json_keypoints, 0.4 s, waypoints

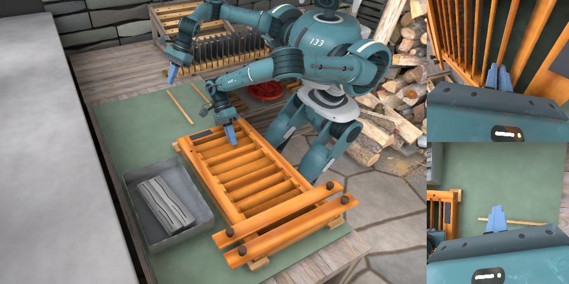R 568 -212 978, 48 14 -87, 27 -96 0, 0. L 454 89 847, -1 64 -77, 1 -76 -64, 6. Base. Camera 883 771 1544, -34 -67 -66, -89 46 0
{"right": {"points": [511.1, -228.6, 1081.8, 565.6, -202.5, 977.7, 571.1, -221.7, 977.7]}, "left": {"points": [455.1, 12.0, 939.2, 454.5, 79.4, 839.1, 454.3, 99.1, 855.7]}, "base": [0.0, 0.0, 0.000]}

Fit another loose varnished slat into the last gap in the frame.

{"right": {"points": [511.1, -228.6, 1081.7, 565.6, -202.3, 977.6, 571.2, -221.8, 977.6]}, "left": {"points": [455.1, 12.2, 938.1, 454.5, 74.3, 833.5, 454.2, 104.7, 859.2]}, "base": [0.1, 0.0, 0.000]}
